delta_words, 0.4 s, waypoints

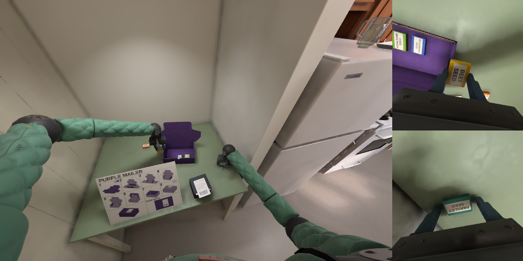R 222 898 606, -1 99 17, -100 0 -4, 85. L -281 788 666, -1 100 3, -99 0 -10, 44. Base. Head -5 41. Camera 914, 0 67 75, 100 0 0

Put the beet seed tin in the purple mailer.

R right 1 L right 79 down 26 near 2 tipaway 2 cw 3 close 10 B500500500
